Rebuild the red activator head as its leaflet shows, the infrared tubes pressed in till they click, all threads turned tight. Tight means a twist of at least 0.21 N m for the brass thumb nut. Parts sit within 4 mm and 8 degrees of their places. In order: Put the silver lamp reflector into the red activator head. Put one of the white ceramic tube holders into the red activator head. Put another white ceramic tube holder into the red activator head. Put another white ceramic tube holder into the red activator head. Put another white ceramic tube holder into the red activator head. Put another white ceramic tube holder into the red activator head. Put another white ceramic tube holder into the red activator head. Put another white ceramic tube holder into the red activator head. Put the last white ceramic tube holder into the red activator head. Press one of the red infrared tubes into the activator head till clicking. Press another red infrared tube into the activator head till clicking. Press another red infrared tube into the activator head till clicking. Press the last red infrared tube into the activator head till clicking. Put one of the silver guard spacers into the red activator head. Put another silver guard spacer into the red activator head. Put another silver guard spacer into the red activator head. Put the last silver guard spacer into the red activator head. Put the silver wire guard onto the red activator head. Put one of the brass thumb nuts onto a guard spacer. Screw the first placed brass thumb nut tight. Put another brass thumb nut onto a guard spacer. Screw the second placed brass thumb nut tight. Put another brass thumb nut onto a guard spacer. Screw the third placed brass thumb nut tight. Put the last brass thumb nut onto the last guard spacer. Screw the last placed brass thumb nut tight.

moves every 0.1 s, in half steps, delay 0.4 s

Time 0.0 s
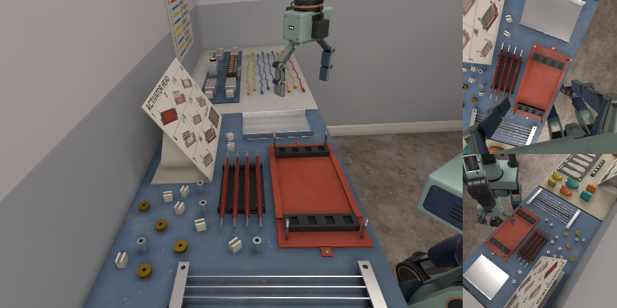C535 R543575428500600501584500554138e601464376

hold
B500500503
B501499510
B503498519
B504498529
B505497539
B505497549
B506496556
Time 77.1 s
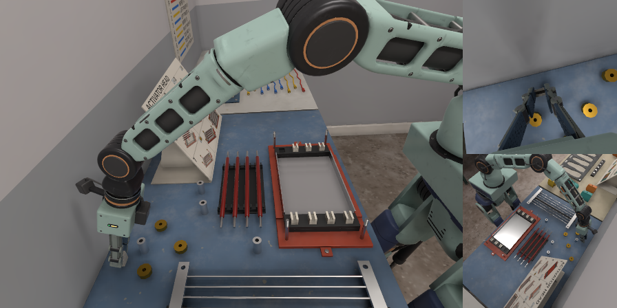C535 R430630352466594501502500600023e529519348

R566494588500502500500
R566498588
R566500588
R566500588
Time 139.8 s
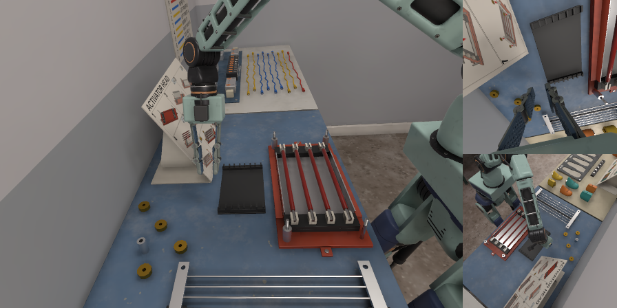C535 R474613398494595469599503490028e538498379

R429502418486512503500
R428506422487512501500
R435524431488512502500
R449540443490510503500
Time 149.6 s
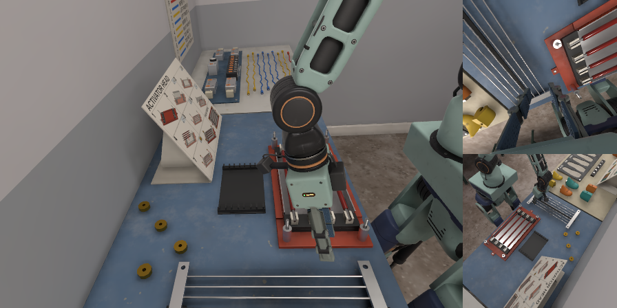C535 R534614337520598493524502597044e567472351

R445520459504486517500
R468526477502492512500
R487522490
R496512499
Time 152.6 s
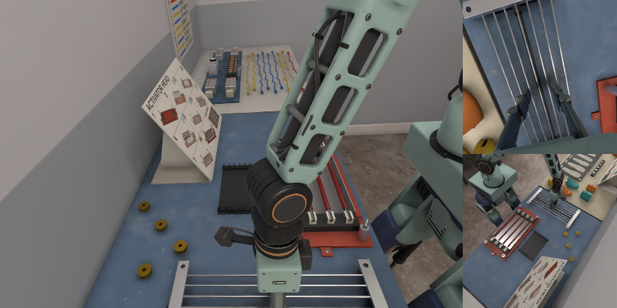C535 R512632321500600500503500600047e554487335

R526466566500534500500
R526486570501534498500
R528498571501536498500
R528498571501536498500
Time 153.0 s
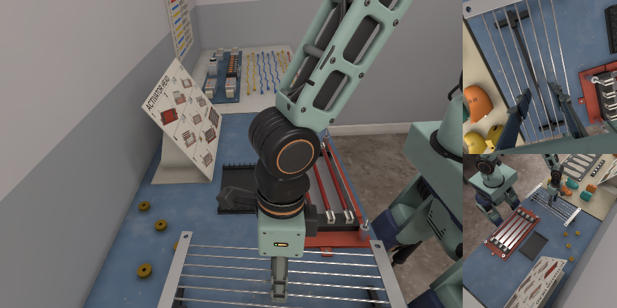C535 R515614328499600500517500599047e567474342

R528498571500536500500
R528498571500536500500
R528500571501536498500
R526498570501534498500
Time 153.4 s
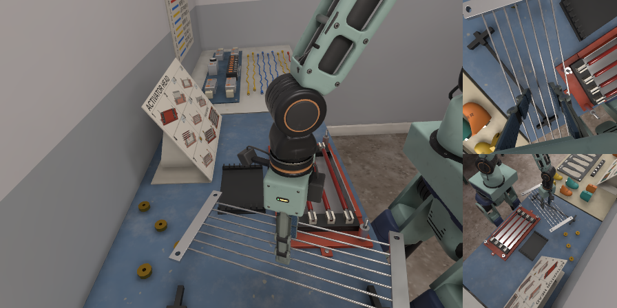C535 R522613343500600500543500590047e571470348

R526498570500534500500
R528498571502534501500
R529500569503536499500
R528500571501536498500
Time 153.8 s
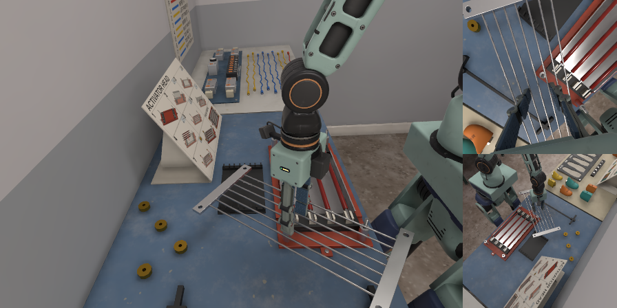C535 R527613357500600500564500577047e572468353

R528498571500536500500
R528498571502536501500
R528498571503536499500
R526500570501534498500
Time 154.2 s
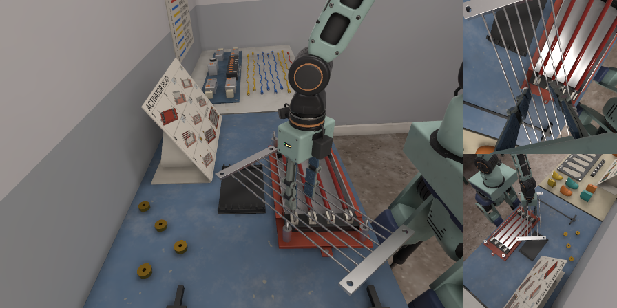C535 R533613372500600500582500557047e574467359

R528500571500536500500
R528498571502536501500
R527500567502534501500
R524502559501530498500
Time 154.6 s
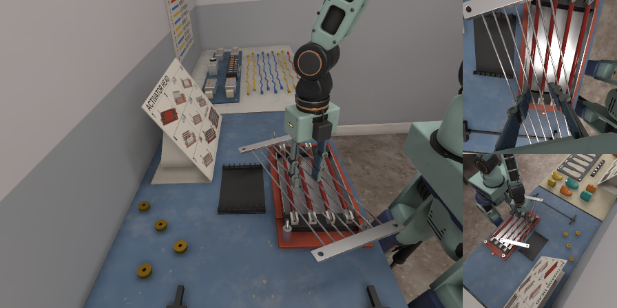C535 R540613390500600500596500529047e575466366

R517508545501522498500
R511510528503512499500
R504506512502506501500
hold
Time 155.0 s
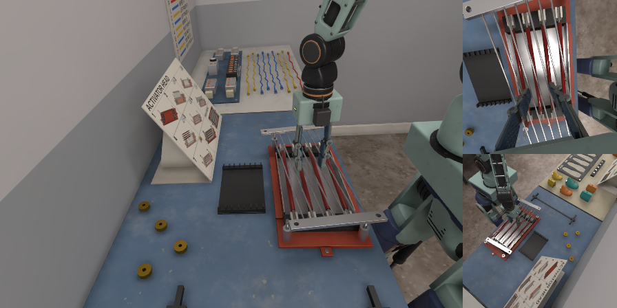C535 R546614405500600499600500503047e574467373

hold
hold
R501506498
R503516499500498500500
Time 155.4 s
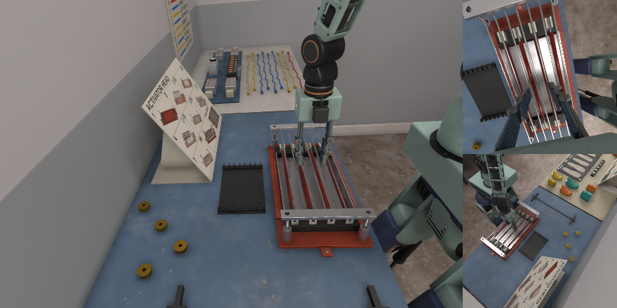C535 R547615408500600500600500496047e572468375

R503518499
R500516500
hold
hold
R500498500
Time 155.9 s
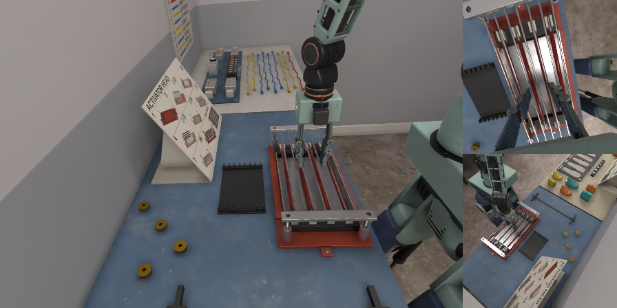C535 R548618408500600500600500497047e570469376

hold
R500500500
R500510500
R500520500
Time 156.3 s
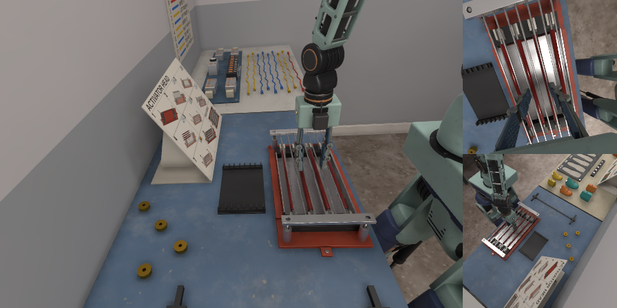C535 R547620408500600500600500497047e569470377

R500526500
R500522500
R500512500
hold
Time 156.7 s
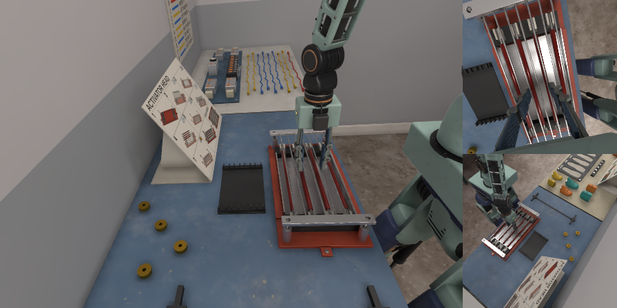C535 R547622408500600500600500497047e567472379

hold
R501504498500500500510
R501504498500500500506
hold
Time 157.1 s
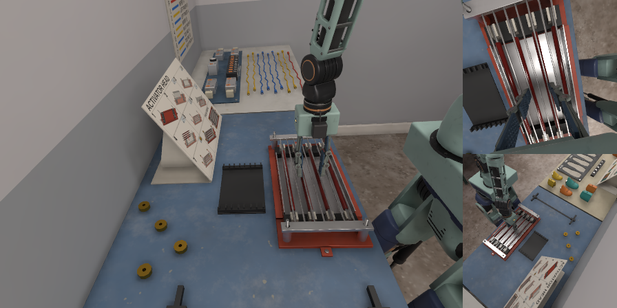C535 R547625408500600500600500497047e564473382

hold
R500490500
R500476500
R483468495
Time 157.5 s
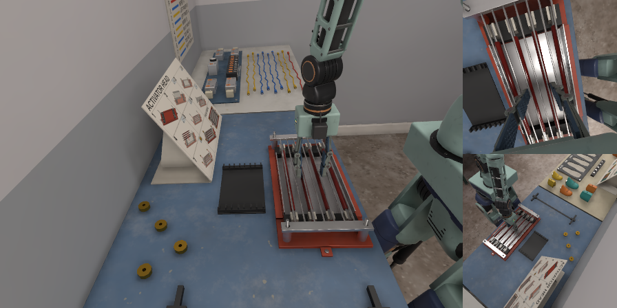C535 R547626408500600500600500497053e564474382

R454468486500498500500
R427476478501496498497
R410488471501496498497e468518451
R405498469500496500500e460524459
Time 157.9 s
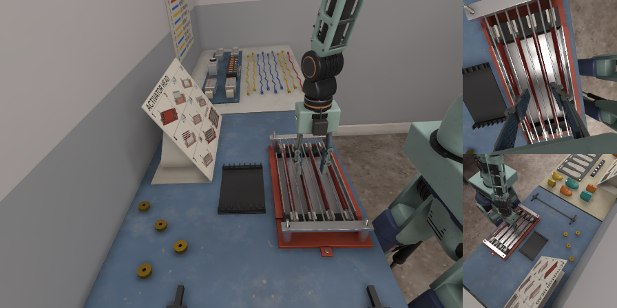C535 R547622408500600500600500497053e566472380

R401500467e460528465
R403500468499496502500e460528469
R403500468499496502500e462530472
R402500470499496502497
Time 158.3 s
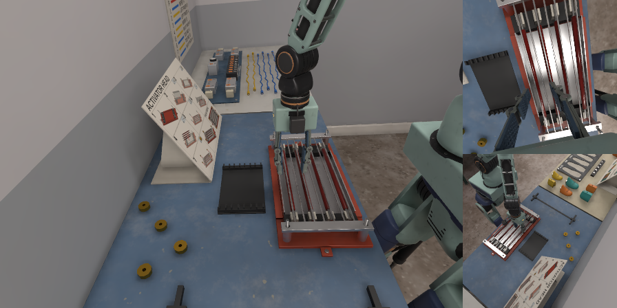C535 R531618403501600501600499500050e563473370

R403500468499496502500
R403500468499496502500
R403500468499496502500
R403500468499496502500
